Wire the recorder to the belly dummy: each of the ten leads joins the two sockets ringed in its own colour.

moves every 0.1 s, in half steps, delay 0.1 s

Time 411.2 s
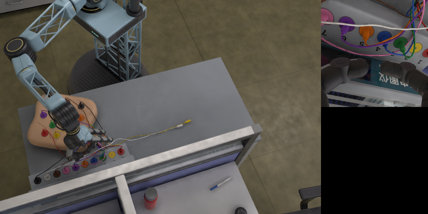C561 R441901408517597481579498562016t500479658i530625657m500519660r470625657e361859511

R624500564525546505500
R624496564523546502500e574486460
R623502566518548500500e571500465
R623506563516548497500e568508468
R624508564513548497500
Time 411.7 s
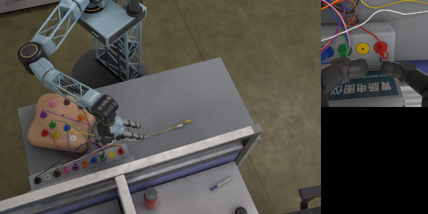C561 R472901425508600495597493523016t500479658i530625657m500519660r470625657e379856501

R620518566510548496500
R621522564506548498500
R619532564503550497500
R617538563502550499500
R613548561500550497500
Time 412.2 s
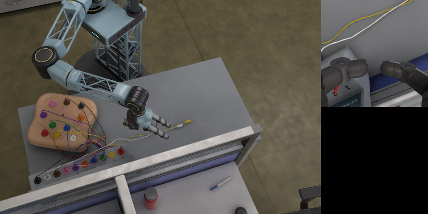C561 R506907444508600498596492475016t500479658i530625657m500519660r470625657e399853494

R612554559500548497500
R611562558500548497500
R606566556500548500500
R602568554500546500500
R595566552500544497500
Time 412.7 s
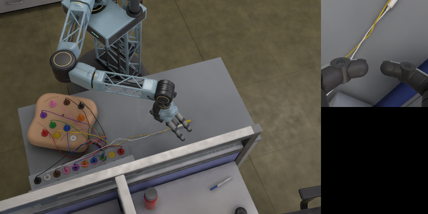C561 R534922459506600495577492437016t500479658i530625657m500519660r470625657e421854490

R586562547500540497500
R575556541499536498500
R567556535499534498500e564636510
R559556531499532498500e555666518
R540562521500530497500
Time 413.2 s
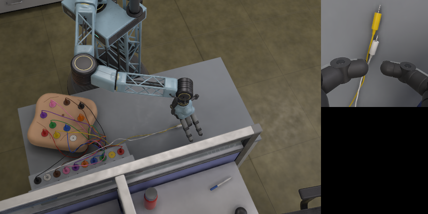C561 R553935469504600493555492417016t500479658i530625657m500519660r470625657e435860490

R526564515500526500500
R508536506498514501500
hold
hold
hold
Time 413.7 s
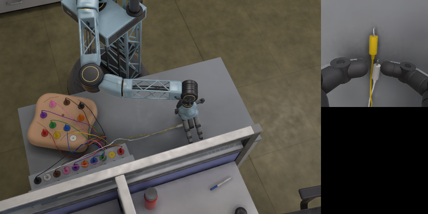C561 R558946472503600492541491409016t500479658i530624657m500519660r470625657e441879493

hold
R505504503
R512512505
R518520508500502500500
R517522507e515518505
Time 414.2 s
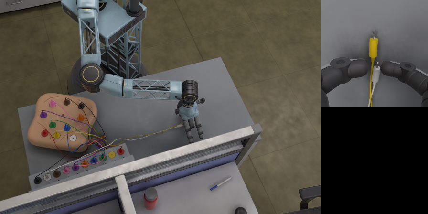C561 R560947472503600492541491409016t500479658i530624657m500519660r470625657e443880493

R510522505
R501518502
R499508498
hold
hold
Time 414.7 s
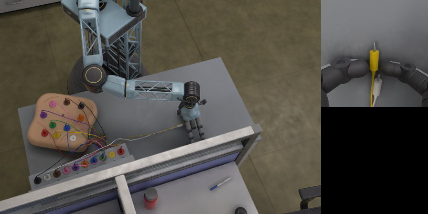C561 R561951473503600492540492409016t500480657i530624657m500519660r470625657e444882494

Rt500502501m500496500
Rt500504501m500495500
Rm500495500
Rt500504501m500495500
Rt500498501m500499500
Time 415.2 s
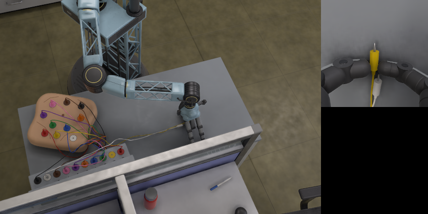C561 R561951473503600492540492409008t500483657i530624657m500514660r470625657e444882494

Rt500501499i500498502m500495497r500499501
Rt500504497i500494505m500490494r500495504
Rt500506496i500493506m500487492r500491507
Rt500506497i500492506m500489494r500492506
Rt500507497i500492506m500488494r500492506
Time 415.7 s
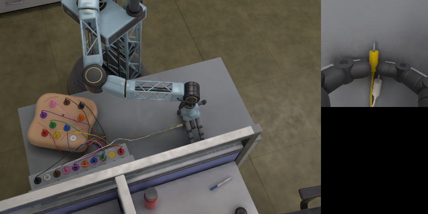C561 R561951473503600492540492409005t500484656i530619662m500512659r470618662e444882494

Ri500492506r500492506
Ri500492505r500492505
Ri500492505m500490495r500492505
R500492500t500504499i500494504m500493497r500492505
R500476500t500502500i500497502m500497499r500497502
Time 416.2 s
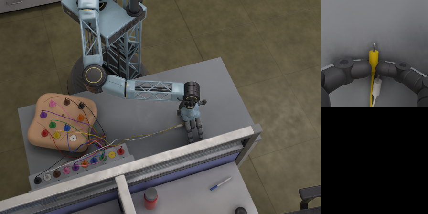C561 R561951473503600492540491409005t500484657i530606671m500512660r470606671e444882494

R496456498500498500500i500502498r500503498e496480495
R486434493498492501500i500506496m500496498r500507495e491466492
R469428482497478505500i500508495r500508495e481456490
R450432469492458512500i500507496r500506496e470446489
R432438458489442518500e457440490
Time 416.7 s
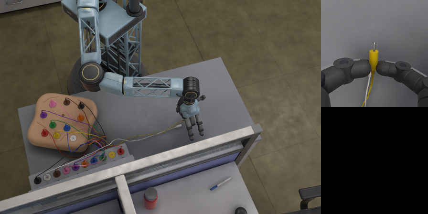C561 R555936469501599489554490417006t500483658i530613666m500512660r470612667e440873492

R421436452486432517500i500502498r500503498e441430490
R413434445483430517500i500502498e428430493
R410432445479428515500e409436499
R412432447478428511500t500504499i500501499m500495498e399440503
R410434445477428510500e389448512
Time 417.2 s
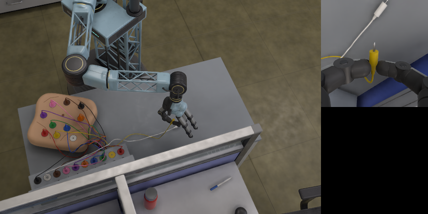C561 R535920455500596472594490466006t500483658i530616664m500512660r470615665e420856490

R409436444476428505500e375456521
R409442444476428502500e365472530
R408448445476428500500e355488540
R410456445478430496500e356482550
R417464447479436494500e367460557
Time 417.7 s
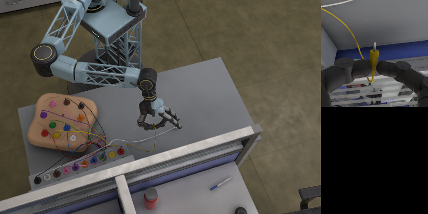C561 R514907442519589459596491525006t500484658i530615664m500512661r470615665e393850496

R424472452482444492500e388446557
R432482458487448490500e407454554
R443488462489458491500e430466544
R468492478492476494500e461486526
R492498494497492497500e487498509
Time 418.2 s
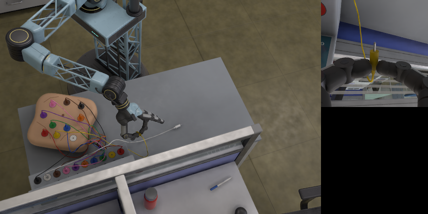C561 R498901431543582462575491565006t500484658i530615664m500512661r470615665e366839509

hold
hold
hold
hold
hold
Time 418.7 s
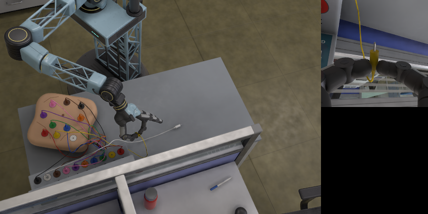C561 R498901430544581462574491566006t500484658i530615664m500512661r470615665e365839510

R477500486496484495500
R454500471493468492500e454554524
R438500461491462489500e450574527
R443500462491462489500
R446502462492460488500
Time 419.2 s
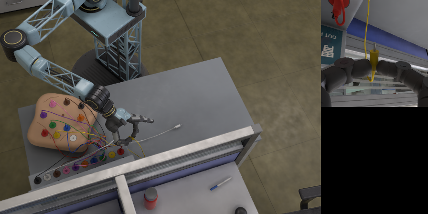C561 R488901424557577470556491583006t500484658i530615664m500513661r470615665e356851514

R443502462492460488500e488586510
R443504462494462487500e498586507
R449518465495464488500e511576498
R453540470495468491500e516568497
R466562482496478493500e513564500
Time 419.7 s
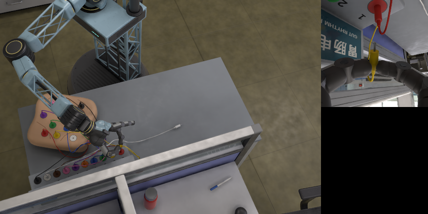C561 R476903416571569487527491596006t500484658i530615664m500513661r470615665e356867515

R482568492e507552505
R493560501e501536507
R494548502e498524507
R494530502e498514504
Re500506500
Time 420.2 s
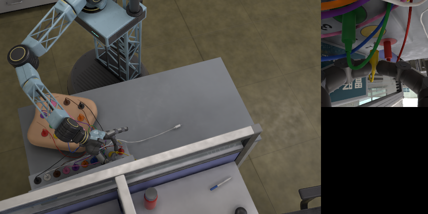C561 R472918414573567491520491597006t500484658i530615664m500513661r470615665e357880517

R500500500
hold
hold
R502504499
R503510497
R503514497
